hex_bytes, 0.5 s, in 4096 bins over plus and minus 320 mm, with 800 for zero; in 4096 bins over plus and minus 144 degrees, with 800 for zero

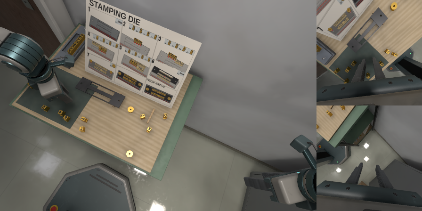R 344 512 -32, -1 100 1, 98 0 18, 50. L -282 625 252, 0 100 1, 47 1 -88, 26. Base. Camera 717, 10 94 34, 99 -10 0

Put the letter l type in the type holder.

7FD8048028008008009BF80BA258978018018F4CC0800800800
